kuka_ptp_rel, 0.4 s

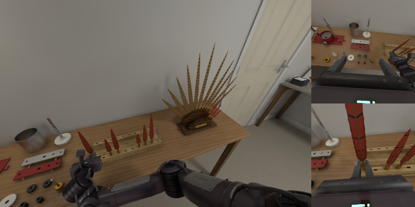R joints 44 -10 -92 70 58 -72 -145, 550 166 85, 87 0 -50, 0 -100 0, 11. L joints 118 117 -79 138 -81 2 113, 387 419 326, 71 0 -71, 0 -100 0, 100. Torso joints 698. Base. Head -20 35. Camera 137 -26 646, 76 -28 -58, -34 -94 0

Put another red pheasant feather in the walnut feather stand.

R: PTP_REL {A1 10.78, A2 5.30, A3 -13.09, A4 13.05, A5 8.74, A6 -14.17, A7 3.12}
R: GRIP(7.1)
L: PTP_REL {A1 0.01, A2 -0.30, A3 0.17, A4 -0.02, A5 -0.19, A6 0.03, A7 0.26}
SET_torso({t1 -0.9})
